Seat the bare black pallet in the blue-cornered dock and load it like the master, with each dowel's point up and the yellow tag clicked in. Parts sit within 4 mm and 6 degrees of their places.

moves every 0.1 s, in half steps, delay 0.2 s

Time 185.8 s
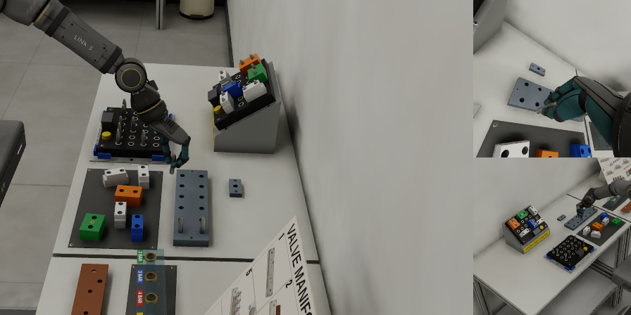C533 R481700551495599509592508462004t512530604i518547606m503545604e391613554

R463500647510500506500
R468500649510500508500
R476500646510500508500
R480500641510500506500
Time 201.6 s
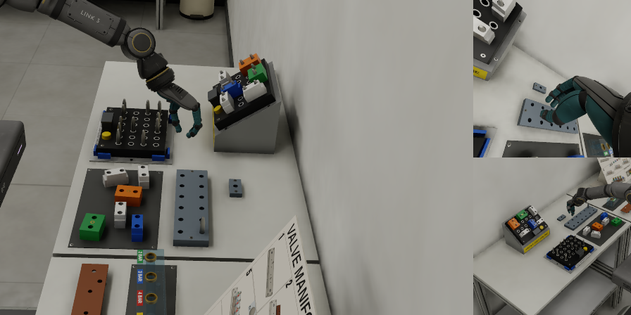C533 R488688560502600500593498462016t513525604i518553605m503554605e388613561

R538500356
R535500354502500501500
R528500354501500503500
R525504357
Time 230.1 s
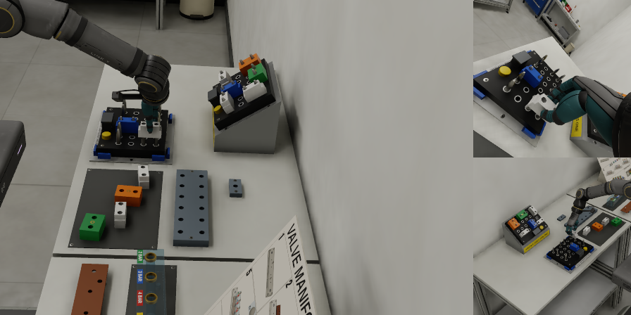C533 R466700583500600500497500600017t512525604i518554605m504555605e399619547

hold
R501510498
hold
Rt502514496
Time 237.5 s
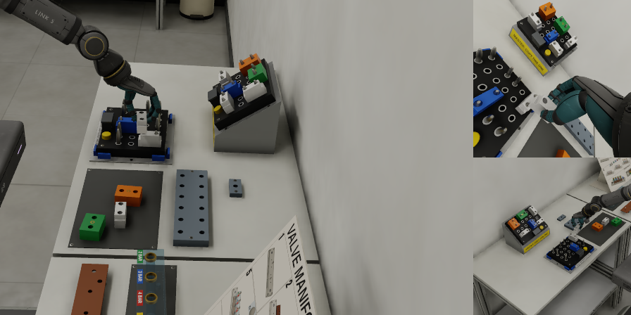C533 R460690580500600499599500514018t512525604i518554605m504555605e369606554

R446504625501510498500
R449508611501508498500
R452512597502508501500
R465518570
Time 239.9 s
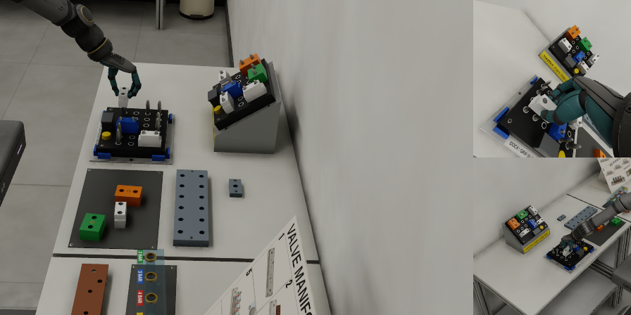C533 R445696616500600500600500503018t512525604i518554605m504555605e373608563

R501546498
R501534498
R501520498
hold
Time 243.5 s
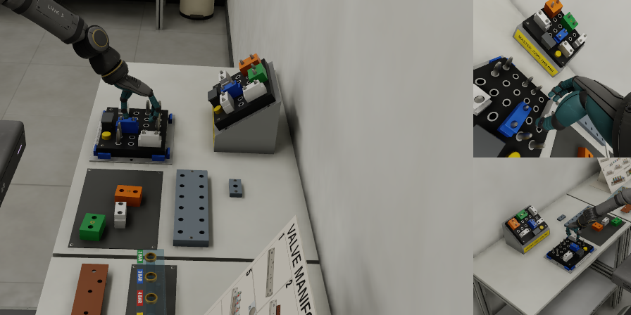C533 R459697588499600500600501501047t513509605i518568606m504569605e374607557

R515496351501504498500
R501498352501504498500
R490498354498504499500
R477500357498504499500
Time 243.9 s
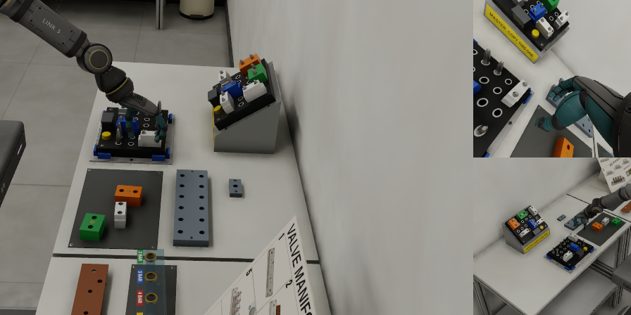C533 R464697566499600500600501498047t513509605i518568606m504569605e374607553

R468502360
R457504364498504499500
R451508368
R445510374
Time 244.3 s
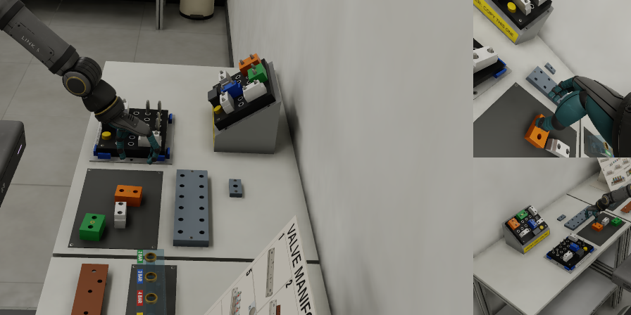C533 R462697543500600500600500496047t513509605i518568606m504569605e371606549

R441512377500502500500
R440518386500502500500
R444524393
R454530415497502501500
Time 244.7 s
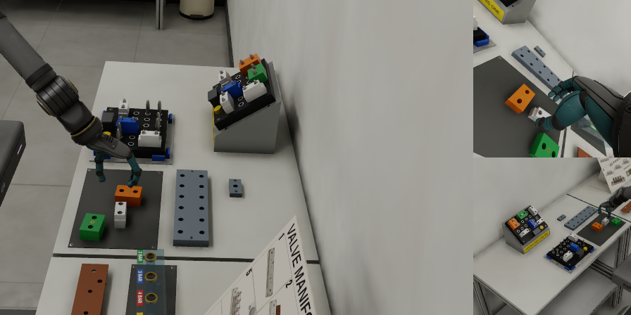C533 R454698523500600500600500494047t513509605i518568606m504569605e369606547

R468534444
R484530470
R494520489
hold
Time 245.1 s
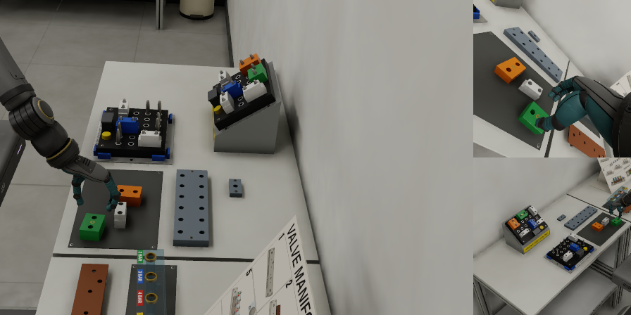C533 R446702509500600500600500493047t513509605i518568606m504569605e370606544

hold
hold
hold
hold
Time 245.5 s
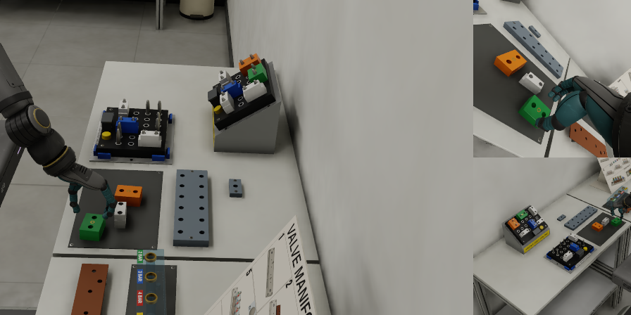C533 R445705507500600499600500493047t513509605i518568606m504569605e372607542

hold
R501500503
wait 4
R501508498
R503518499
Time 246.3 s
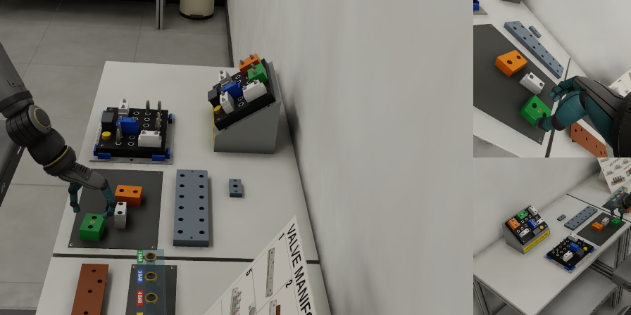C533 R445705508500600499600500493047t513509605i518568606m504569605e372607543

R503532499502502501500
R502542501
R500542500
R500536500500500500500
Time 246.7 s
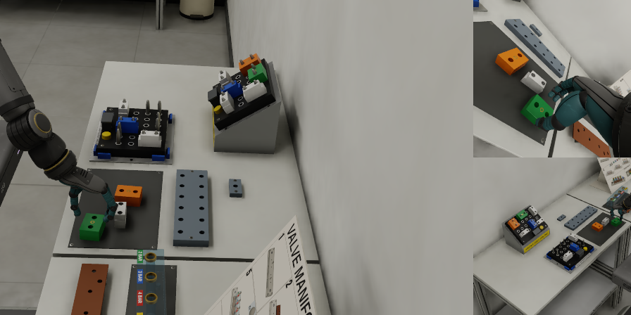C533 R445708508500600500600500493047t513509605i518568606m504569605e373607542

hold
hold
R501504498
hold
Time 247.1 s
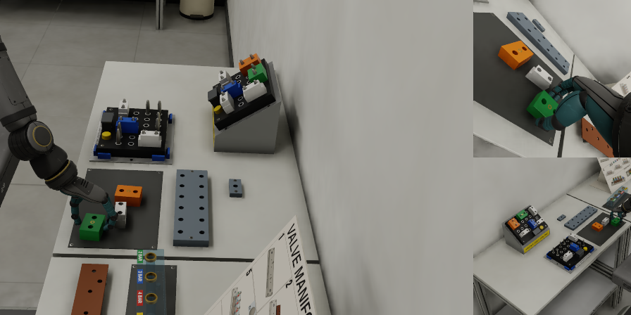C533 R445713508500600500600500493047t513509605i518568606m504569605e377609539

hold
hold
Rt500504500i500497500m500497500
Rt500506500i500495500m500495500
hold
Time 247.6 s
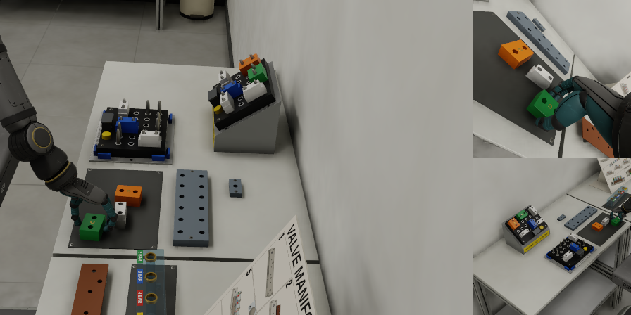C533 R445714508500600500600500493047t513509605i518568606m504569605e378609539

Rt500505500i500495500m500495500
Rt500499500i500494500m500495500
Rt500503500i499498500m500499500
Rt500509499i499496499m500499499
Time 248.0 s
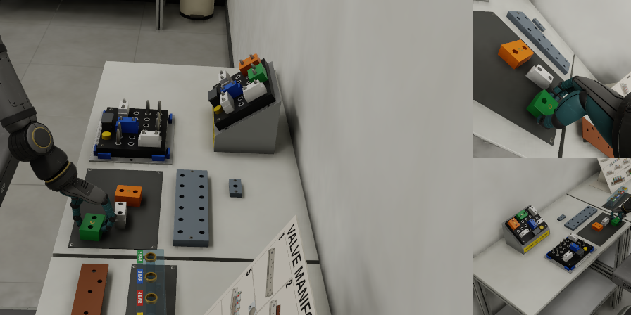C533 R445714508500600500600500493038t513514605i518564606m504564605e378609539

Rt501516497i499494498m500499499
R500498500i500492498m500497499
R502486501t501515497i500490498m500494499
R502470501t501513498i500489498
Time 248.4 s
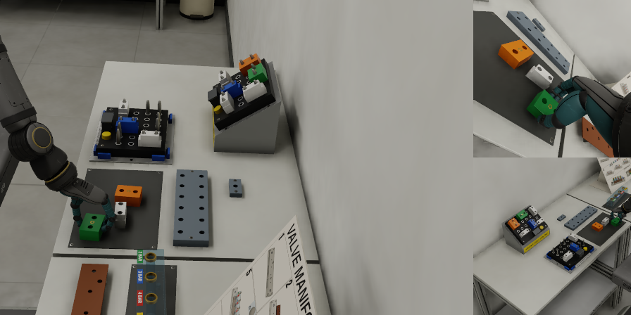C533 R445714508500600500600500493036t513515604i517563605m504564605e378609539

R506440507
R513414516
R529400540500498500500
R544400563
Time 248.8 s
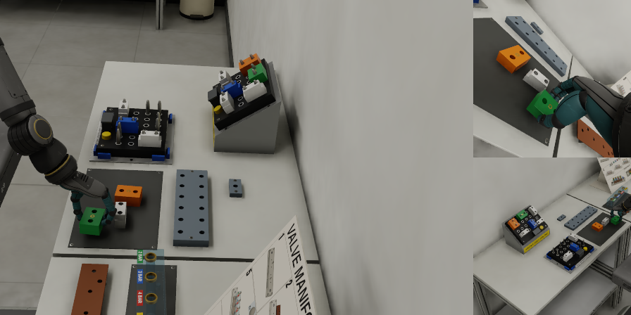C533 R446708508500600500600500493036t513515605i518563605m504563605e375608541

R561422589500496500500
R572444606
R575470620501496498500
R573486629501496498500
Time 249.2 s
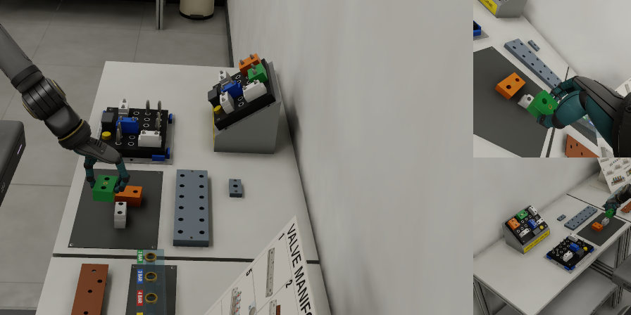C533 R452694518500600500600500494036t513515605i518562605m504563605e367606546

R569494635503494499500
R561496639503494499500
R553498642503494499500
R543498644
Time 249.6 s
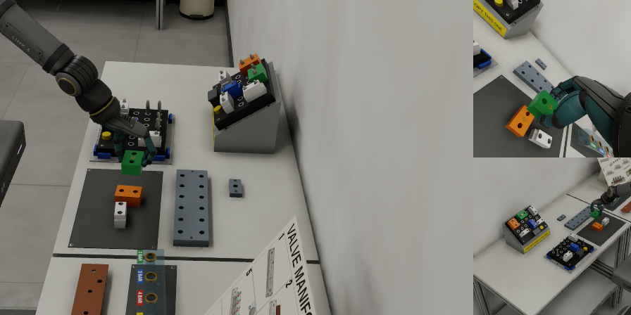C533 R463691538500600500600500497036t513515605i518562605m504563605e369606548

R532500646500496500500
R522500649500496500500
R514498648501494498500
R506498647
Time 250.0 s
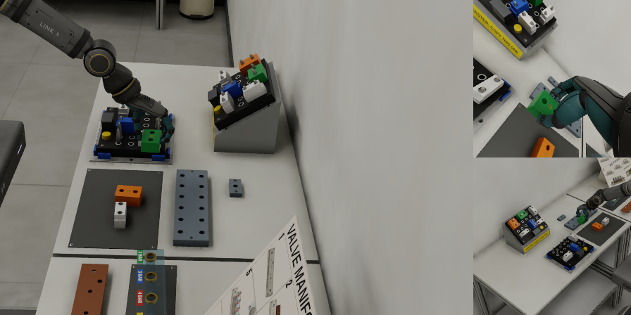C533 R470691561499600500600501500036t513515605i518562605m504563605e375607551

R499500642501496498500
R493502635500496500500
R491508624503496499500
R491512608503496499500
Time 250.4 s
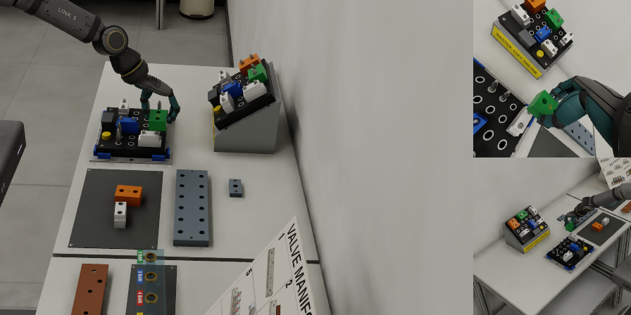C533 R470691584500600500600500502036t513515605i518562605m504563605e378608556

R492520579
R495522550
R497518525
hold
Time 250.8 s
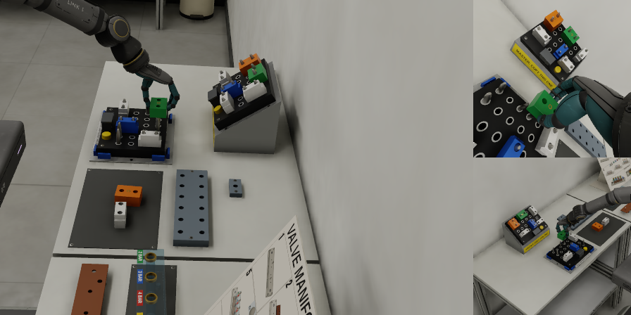C533 R469694600500600500600500504036t513515605i518562605m504563605e382610562

hold
hold
hold
R501498498
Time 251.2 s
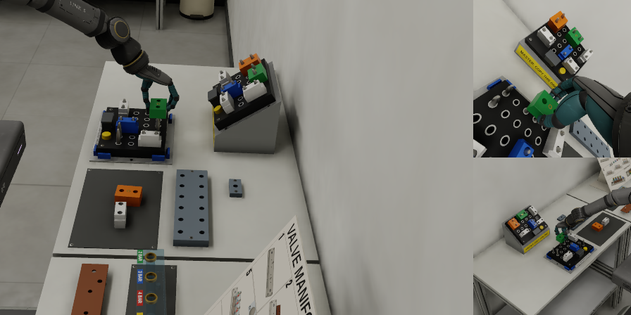C533 R469696603500600500600500504036t513515605i518562605m504563605e383611563

hold
R501496496
hold
R501498496
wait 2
R499506497500498500500
R499512497500496500500
R499524497
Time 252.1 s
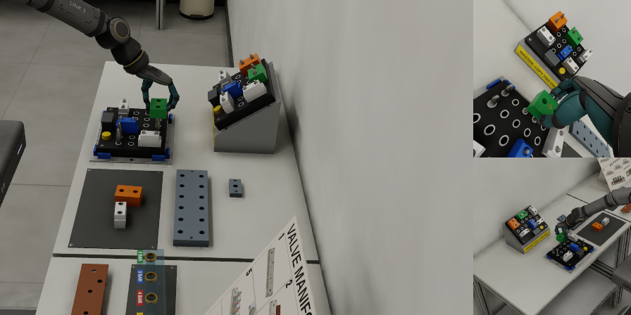C533 R469695602500600500600499504036t513515605i518562605m504563605e383611563

R501532498
R501542498
R501548498
R499544497
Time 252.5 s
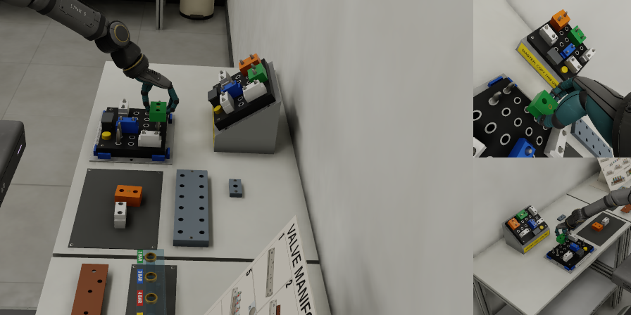C533 R469698602501600500600499506036t513515605i518562605m504563605e384611564

R499534497t501515497i500491499
R501518498
hold
R501502498
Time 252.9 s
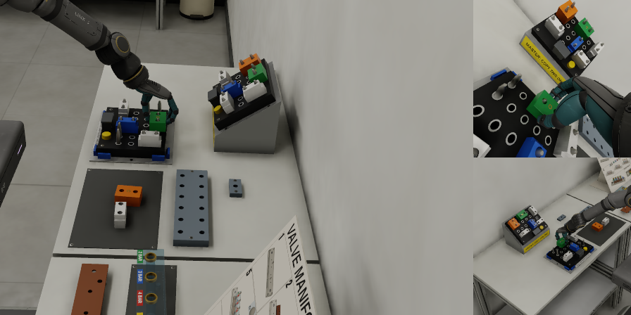C533 R468705602500600500600500506036t513515605i518562605m504563605e386613566

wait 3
Rt500511498i500493499m500496499
Rt500504500i500498500m500499500
Rt500499500i500501500m500501500
Rt500499500i500501500m500501500
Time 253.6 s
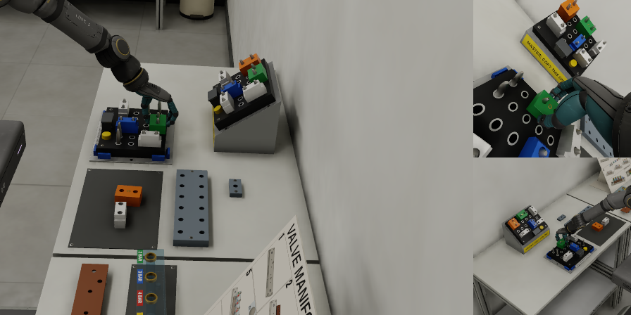C533 R469707602501600500600499506036t513515605i518563606m504563605e387613567

Rt500498500i500502500m500502500
Rt500498500i500502500m500503500
Rt500495500i500507500m500506500
Rt500490500i500511500m500510500
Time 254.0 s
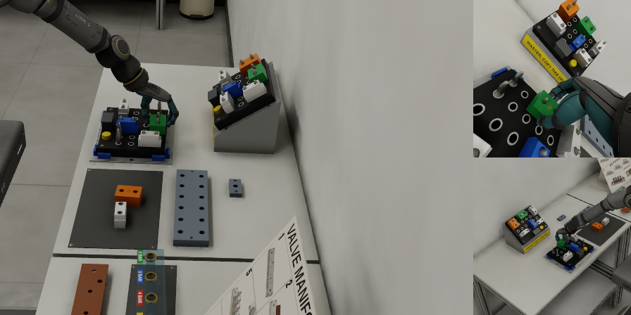C533 R469707602501600500600499506040t513513605i518564606m504565606e387613567

Rm500509500
hold
hold
hold
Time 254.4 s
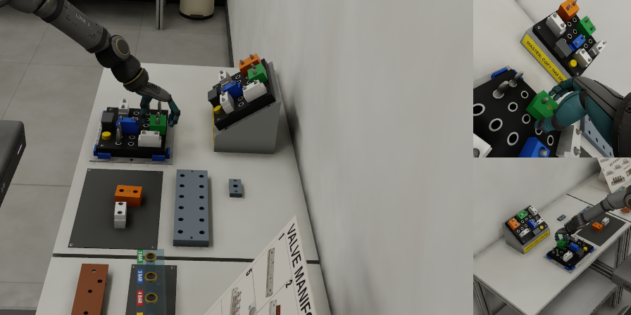C533 R469707602501600500600499506057t513505605i518574606m504574606e387613567

hold
R501496498
R501492498
R501482498
R499474493
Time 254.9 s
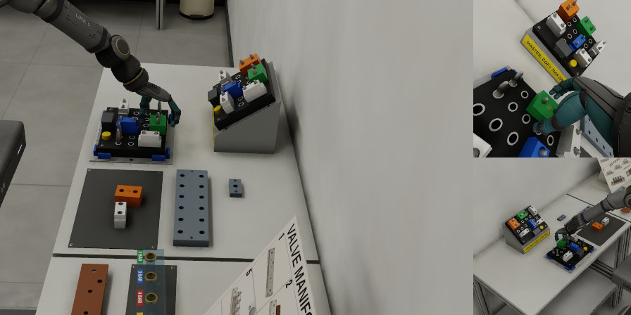C533 R469706602501600500600499506061t513502605i518576606m504576606e387613567

R496470468
R491472436499502502500
R487476398499504502500
R483482370500506500500
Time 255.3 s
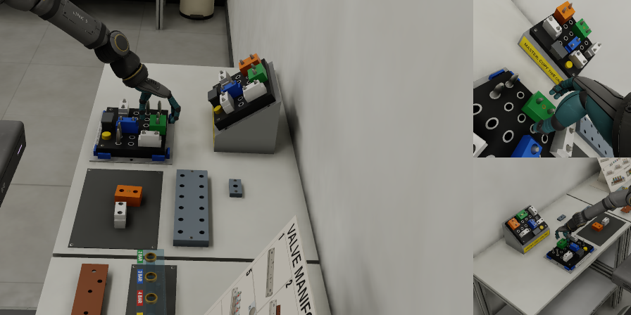C533 R468703600501600500600499506061t513502605i518576606m504576606e385612565

R480490352500506500500
R478494345500506500500
R479498343
R478500345500506500500
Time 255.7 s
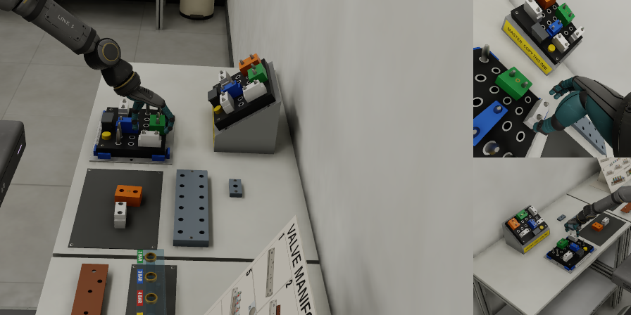C533 R466700580500600501600500503061t513502605i518576606m504576606e379609558

R479502347498506499500
R479504349498506499500
R481510359
R482516372497504501500
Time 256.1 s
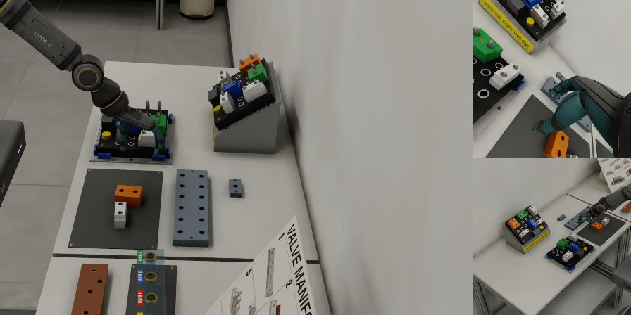C533 R462700556500600501600500500061t513502605i518576606m504576606e374607551

R486522406
R491526441
R495522470500502500500
hold
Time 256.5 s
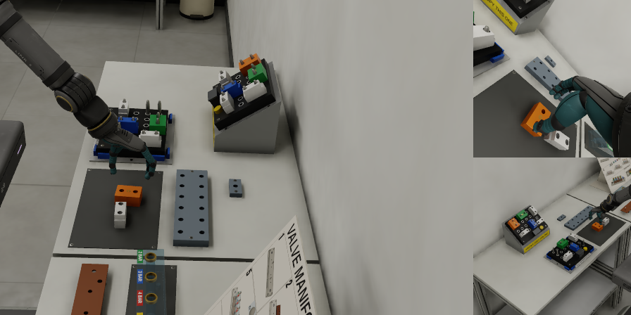C533 R460703538500600500600500498061t513502605i518576606m504576606e373607546

R500506496
hold
hold
hold
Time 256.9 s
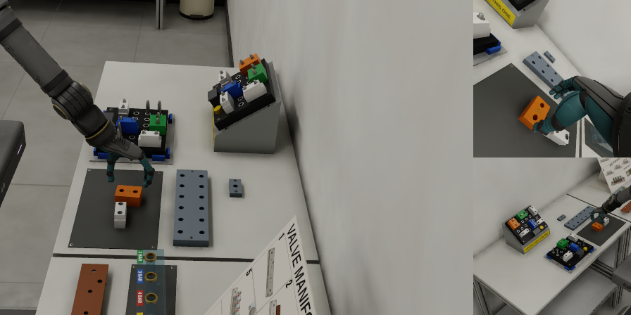C533 R459705536500600500600500498061t513502605i518576606m504576606e375607544

hold
R502500501
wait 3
R500508500
R500518500
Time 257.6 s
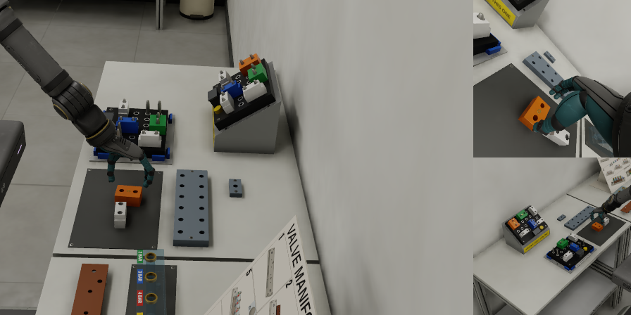C533 R460705536500600500600500498061t513502605i518576606m504576606e375607544

R498532499
R499544497
R501542498
R500536500
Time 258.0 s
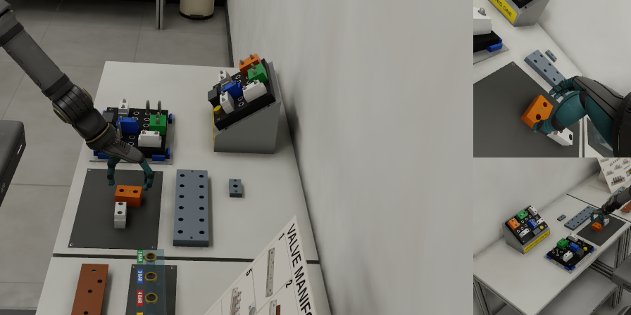C533 R459708536500600500600500498061t513502605i518576606m504576606e376608543

hold
R500510500
hold
hold
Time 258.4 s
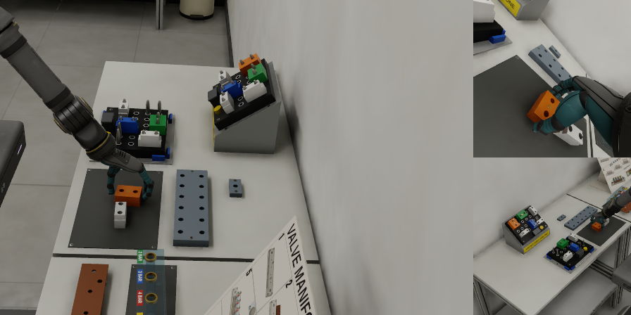C533 R459713536500600500600500498061t513502605i518576606m504576606e379610537

hold
Rt500504500i499498500m500495500
hold
Rm500495500
Rt500504500i500498500m500495500
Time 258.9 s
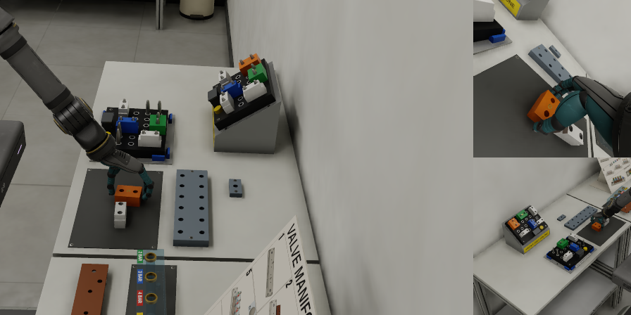C533 R459714536500600500600500498058t513504605i518575606m504574606e379610536

Rm500495500
Rt500499500i500498500m500500499
Ri500498500
Ri500498500
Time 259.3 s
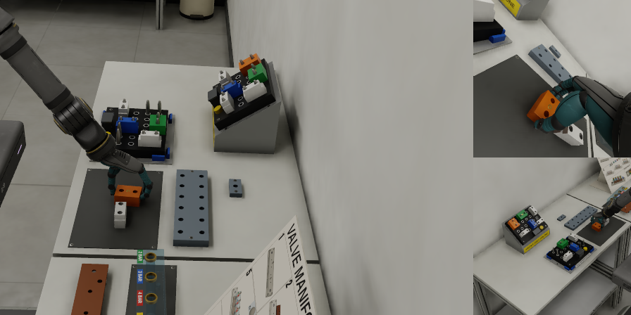C533 R459714536500600500600500498053t513506605i518573606m504570606e379610536

Ri500498499
Rt500499500i500498500
Ri500496500
Ri500495500
Ri500500499
Rt500507500i500498499m500498500
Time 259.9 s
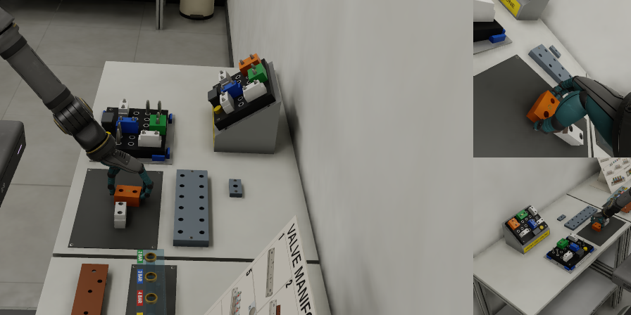C533 R459714536500600500600500498054t513504605i518570606m504571605e379610536

Rt501513500i500496500m500497500
Rt501515499i500492500m500496500
R502494501t501512500i500491500m500496500
R502482501t500513499i500489499m500494500
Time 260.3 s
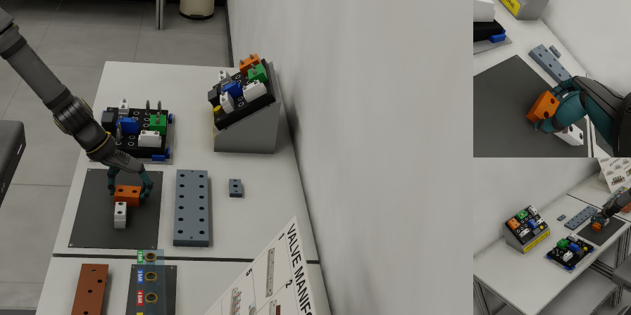C533 R459714536500600500600500498051t513506605i518569605m504570605e379610536

R503458503
R505426509500498500500m500495499
R512404529
R524392553
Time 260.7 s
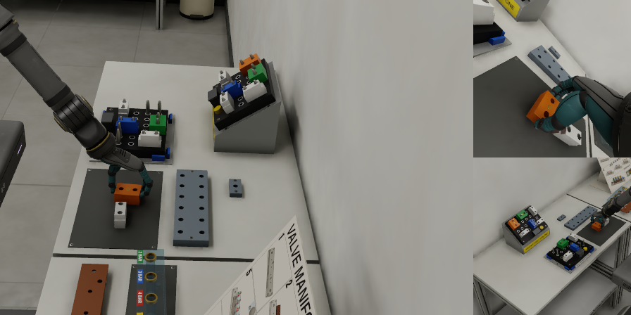C533 R459712536500600500600500497050t513507605i518568605m504569605e378609539

R534406581
R545432604500498500500
R548460623
R547480635500498500500
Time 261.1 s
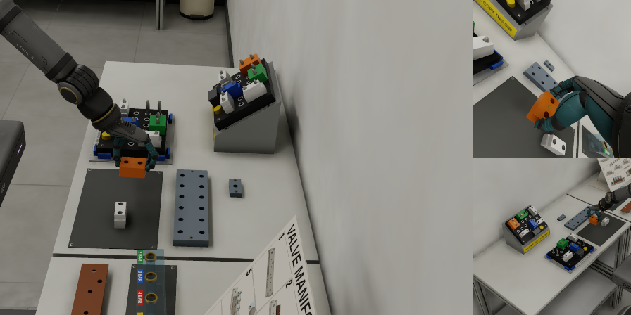C533 R462697543500600500600500499050t512506605i518568605m504569605e371606548

R540492641500498500500
R533496644500498500500
R523498647501496498500t502514499
R512498647
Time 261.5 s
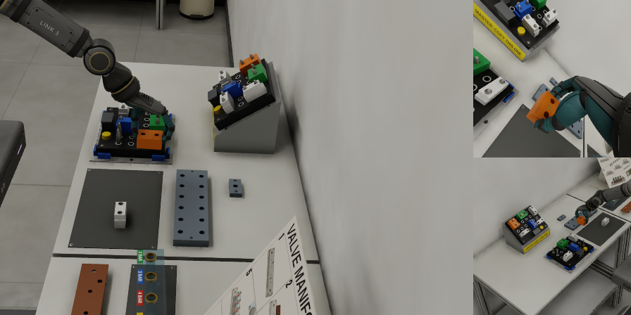C533 R469692563499600500600501500050t512506605i518568605m504569605e375607551

R499500648501496498500
R488500648
R479500644500496500500
R473500638
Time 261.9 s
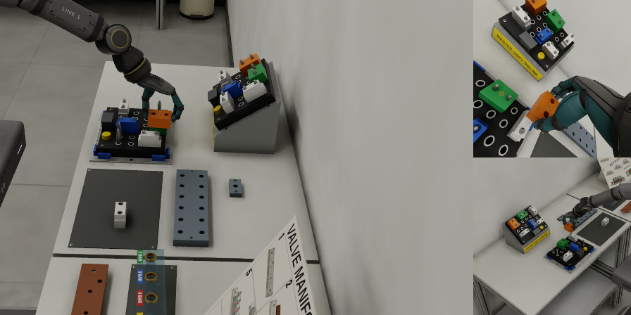C533 R472691586500600500600500502050t513506605i518568605m504569605e381609557

R468504627502496501500
R467510614
R472518590
R482522562
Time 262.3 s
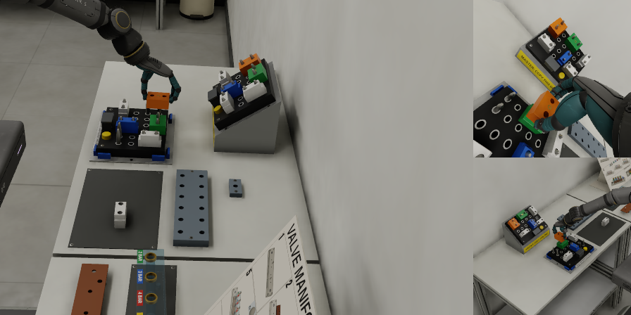C533 R468692608500600499600500504050t513506605i518568605m504569605e384611564

R488522534
hold
hold
hold
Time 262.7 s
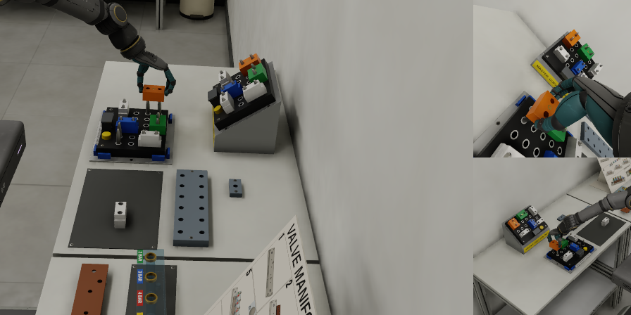C533 R464695621500600500600500505050t513506605i518568605m504569605e386613569

hold
hold
Rt500514499i499490499
R501498496
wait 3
R501504496
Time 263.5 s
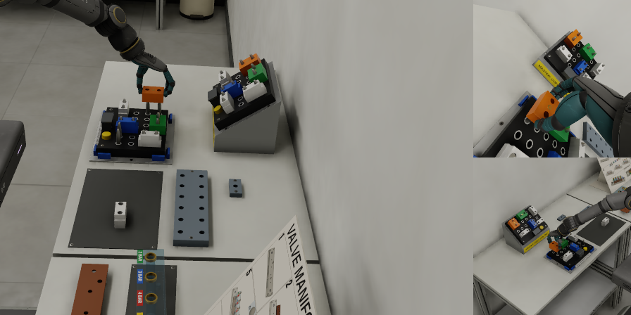C533 R464696621500600500600500505050t513506605i518568605m504569605e386614569

R503512497500498500500
R503522497
R503532499
R501542498
R501548498
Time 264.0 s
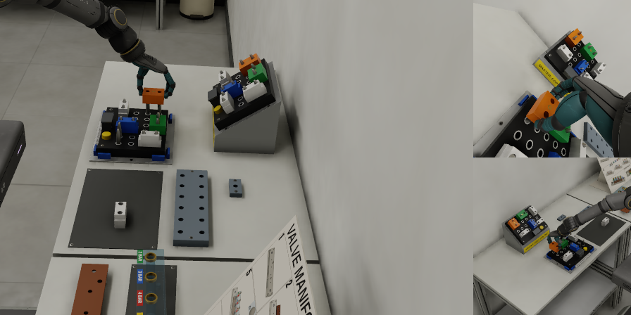C533 R464697621500600500600500505050t513506605i517568605m504569605e387614570

R501542496
R501532498
R499518497
hold
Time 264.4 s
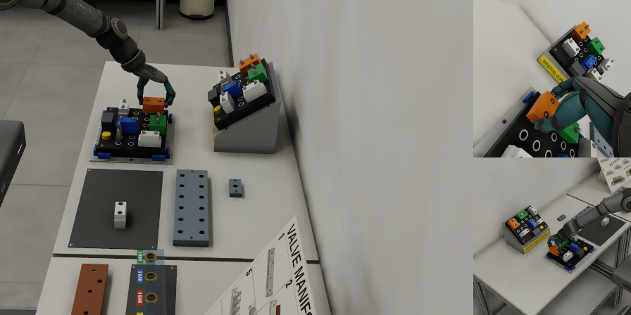C533 R464704621500600500600500505050t513506605i517568605m504569605e389616572

hold
R501500498
hold
Rt499514499
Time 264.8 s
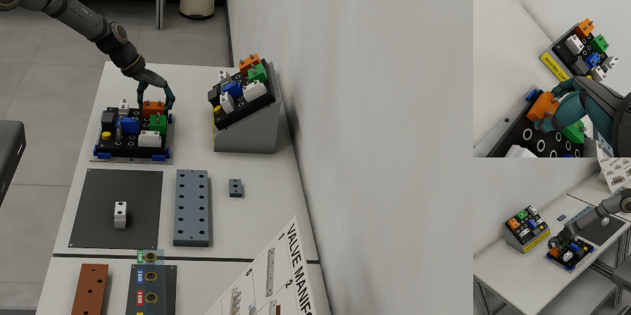C533 R464707621500600500600500505050t513506605i517568605m504569605e389617573

Rt499511499i500493499m500497499
Rt500504500i500498500m500499500
R501498498t501500500i500501500m500501500
Rt501499500i500501500m500501500
Rt500498500i500502500m500502500
Rt500498500i500502500m500503500
Rt500497500i500503500m500503500
Rt500498500i500503500m500503500
